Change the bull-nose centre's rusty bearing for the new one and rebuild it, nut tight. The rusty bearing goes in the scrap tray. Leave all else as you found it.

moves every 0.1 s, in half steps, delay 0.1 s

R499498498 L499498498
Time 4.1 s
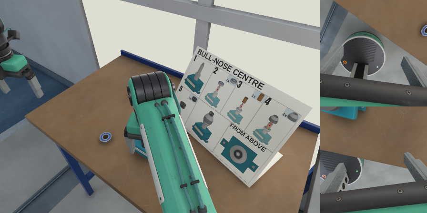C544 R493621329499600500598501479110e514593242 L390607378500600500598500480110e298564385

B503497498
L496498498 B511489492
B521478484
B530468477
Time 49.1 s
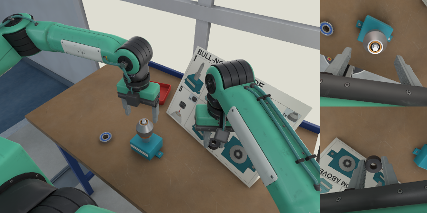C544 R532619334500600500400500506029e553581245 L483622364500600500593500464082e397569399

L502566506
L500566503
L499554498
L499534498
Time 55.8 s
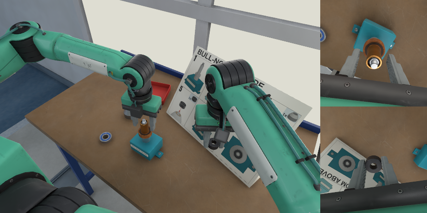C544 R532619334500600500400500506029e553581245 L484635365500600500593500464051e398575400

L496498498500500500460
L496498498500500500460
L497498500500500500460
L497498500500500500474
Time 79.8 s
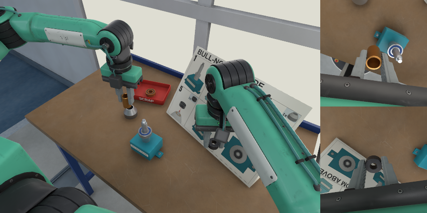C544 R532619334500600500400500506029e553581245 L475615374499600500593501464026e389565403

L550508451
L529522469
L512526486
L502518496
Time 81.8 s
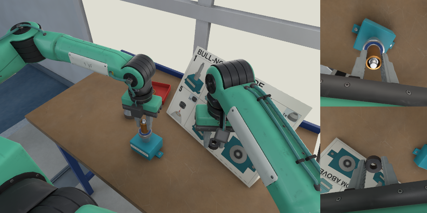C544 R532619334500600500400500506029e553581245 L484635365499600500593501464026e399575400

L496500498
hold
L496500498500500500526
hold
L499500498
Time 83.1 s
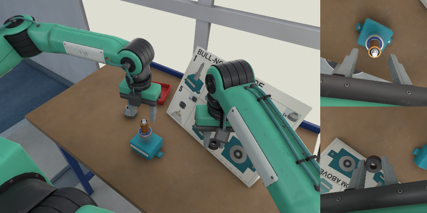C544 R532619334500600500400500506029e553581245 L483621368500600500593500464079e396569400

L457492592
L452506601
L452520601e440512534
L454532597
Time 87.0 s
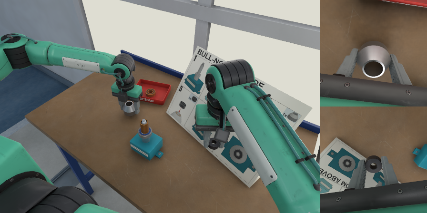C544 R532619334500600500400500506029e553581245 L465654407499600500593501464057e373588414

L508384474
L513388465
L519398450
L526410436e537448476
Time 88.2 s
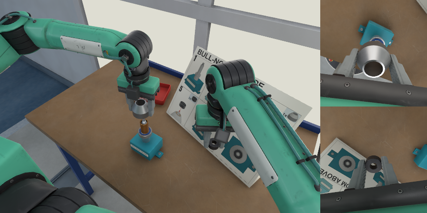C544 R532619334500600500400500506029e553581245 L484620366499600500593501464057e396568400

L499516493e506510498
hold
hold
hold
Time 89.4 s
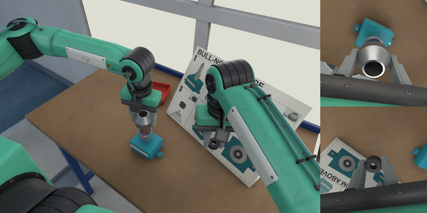C544 R532619334500600500400500506029e553581245 L485631365500600500593500464057e398573400

L496540498
L497534500
L497522500
hold
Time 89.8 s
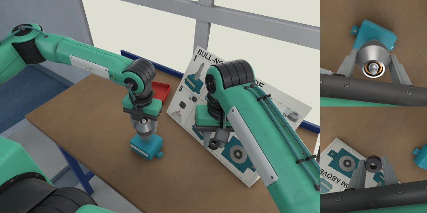C544 R532619334500600500400500506029e553581245 L485639365500600500593500464057e399577400

L496498498
hold
hold
L497502500500500500525
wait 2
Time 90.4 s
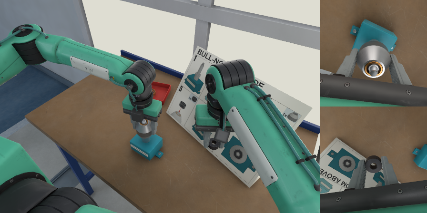C544 R532619334500600500400500506029e553581245 L484639365500600500593500464072e399577400

hold
L499482498
L499456498
L496432498
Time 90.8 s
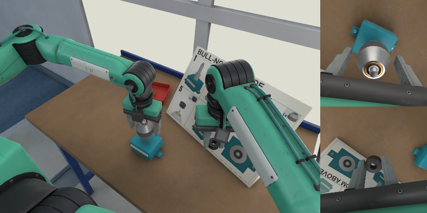C544 R532619334500600500400500506029e553581245 L485637365500600500593500464082e399575400

L494416499
R490492503500498500500 L481416502
R477480510500492500500 L458430505
R456474524500484500500e501450534 L429446513
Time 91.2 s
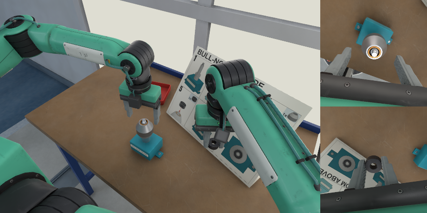C544 R532618334500600500400500506029e553581245 L483623365500600500593500464082e397569400

R431478541500478500500e501428553 L404460519
R414488552500476500500e497414571 L390472522
R406492555500474500500e491412580 L386484523
R406496555501474502500 L386490520
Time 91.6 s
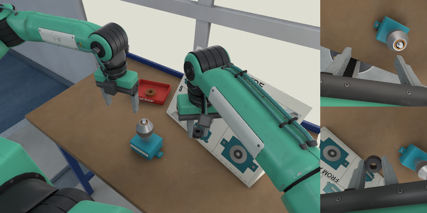C544 R520615342500600499400500492029e552566255 L466614369500600500593500464082e381564407

R408500554501472502500 L386494520
R408504554503472500500 L388498519e397502527
R408508554503472500500 L389504520e395504521
R411514552501474502500 L407512517
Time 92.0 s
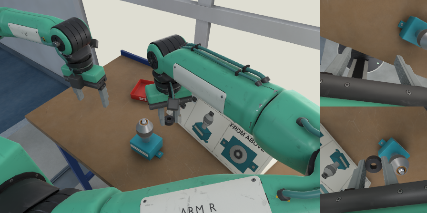C544 R498616355501600500405500470029e547547279 L440613374500600500593500464082e354564415

R422524546501476502500 L436520512
R443530534501482502500 L465520504
R469532519501488502500 L487512500
R488524507501492502500
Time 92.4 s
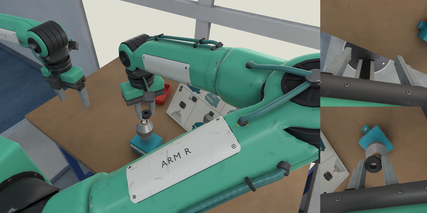C544 R485620363500600500410500457029e542542293 L428616376500600500593500464082e346567416

R494512499
hold
R499498498
hold
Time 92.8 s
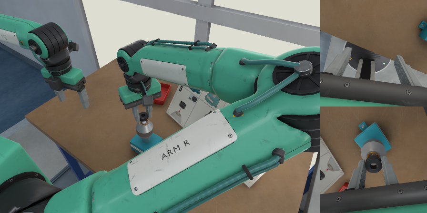C544 R483624364499600500411500453029e542543296 L428617376500600500593500464082e346567417

R499500498499496498500
R497504500499486498500
R497506500502484499500
R499508498
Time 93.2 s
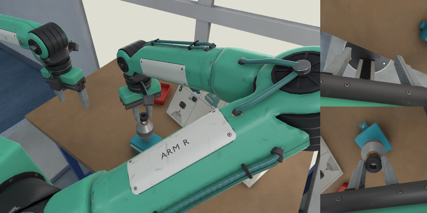C544 R483624364500600500414500450029e542543296 L428617376500600500593500464082e346567417

R499506498
R497506500500500500500
hold
hold
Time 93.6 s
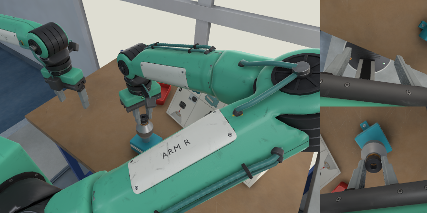C544 R483626364500600500416500446029e542544297 L428617376500600500593500464082e346567417

hold
R498498497500546500500e498498504
R498498497500592500500
R499498498500614500500
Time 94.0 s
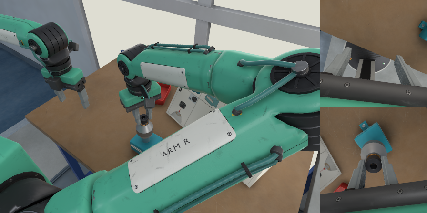C544 R483626364500600500410500456029e542543297 L428617376500600500593500464082e346567417

R497498500502614499500
R497498500502616499500
R498498497500616500500e486476501
R499496498501616502500e497496502
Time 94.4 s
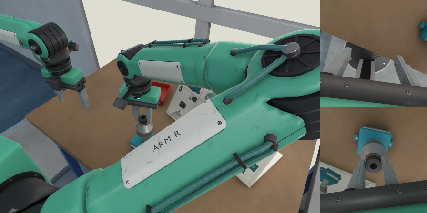C544 R483627364500600500407500537029e538537297 L428617376500600500593500464082e346567417

R497498500503614500500
R499498498502614499500e501502504
R498496497500614500500e500502503
R499498498500616500500e505510504
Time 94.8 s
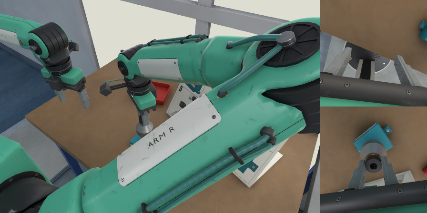C544 R483626364500600500465500594029e537535297 L428617376500600500593500464082e346567417

R497498500500616500500
R497498500501616502500e500500503
R497496500501614502500e501502502
R498500497500614500500e505508504
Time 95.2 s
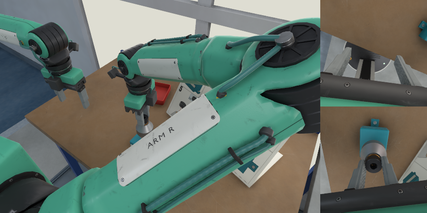C544 R483626364500600500555500583029e537536296 L428617376500600500593500464082e346567417

R499498498500616500500e501502504
R498498497500616500500e502504503
R497496500502616499500e501502504
R496498498502616499500e495496504
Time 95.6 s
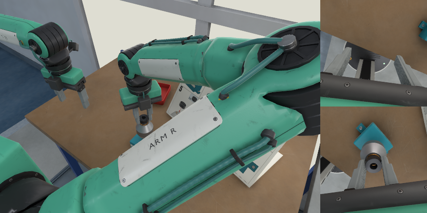C544 R484626364500600500597500526029e538536296 L428617376500600500593500464082e346567417

R497498500501616502500e500500503
R499498498501616502500e498500501
R499498498501616502500e502504503
R498498497502614499500e500500503
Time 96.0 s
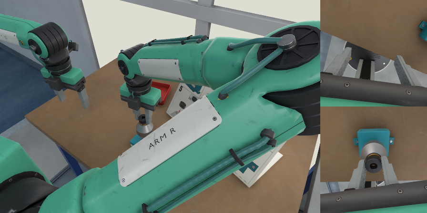C544 R484627364500600500577500437029e537536296 L428617376500600500593500464082e346567417

R498498497500616500500e504506505
R497498500500616500500e495496504
R499498498501616502500e500502503
R496496498503614500500e497496502
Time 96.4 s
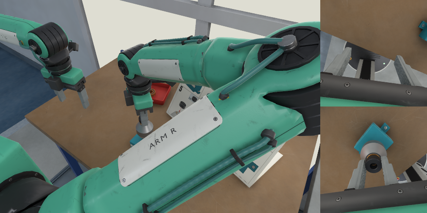C544 R483627364500600499515500401029e537535297 L429617376500600500593500464082e346567417

R498498497502608499513
R499498498500570500500
R497498500500528500500
hold
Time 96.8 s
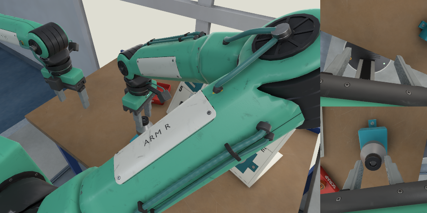C544 R483626364500600500445500416042e535532296 L428617376500600500593500464082e346567417

hold
hold
R499502498500488500500
R499506498500480500500e509516505
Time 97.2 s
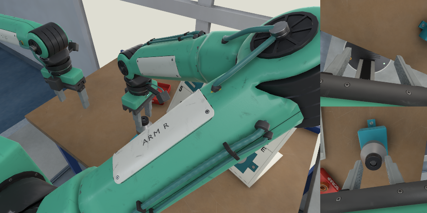C544 R484627364500600500448500415042e535533297 L428617376500600500593500464082e346567417

R499506498500484500500
hold
R496500498
R496500498500500500460
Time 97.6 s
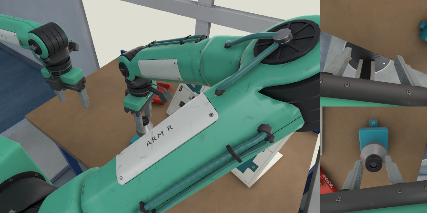C544 R484628364500600500454500411042e536534297 L428617376500600500593500464082e346567417

R499500498500500500460
R499498498500500500462
hold
hold
hold
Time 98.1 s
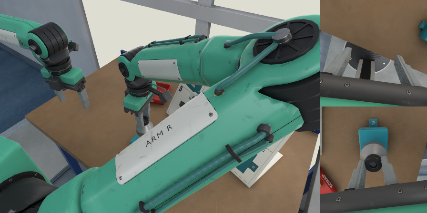C544 R483628364499600500454500411029e536534297 L428617376500600500593500464082e346567417

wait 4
R498488497 L514488512491492495468
R498474497 L534478524480482488500
R498462497 L547472534472474484500
R498454497502500499500 L553470535466470483500
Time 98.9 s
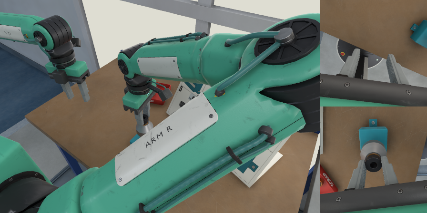C544 R483624364500600500454500411029e536533295 L435613380507599488596490475050e344570417

R497438502509496505500 L558466539459468484500
R495422509520490512500e521514446 L559464537455466484500
R495420514528486516500e532530434 L561460536452464487500
R496426518535484519500 L563460532450464488500
